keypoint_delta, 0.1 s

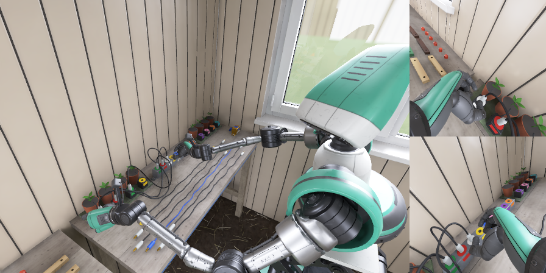R -141 645 927, -82 57 6, 4 -5 100, 14, tips 17 26 106, 17 68 108, 6 43 74, -10 40 66, -22 39 57. L -366 650 564, -36 55 75, 86 -11 49, 15, tips 17 -25 107, 17 -67 108, 7 -43 74, -10 -41 65, -21 -39 59. Base. Camera 734, 2 50 87, 100 -3 0

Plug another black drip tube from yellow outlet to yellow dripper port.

R540467499512514492508511501t499497501i499503500m500500500r500500501l500500502 L510484504521527485510522486t500503500i499497500m500500500r500501501l500500500 B500500500
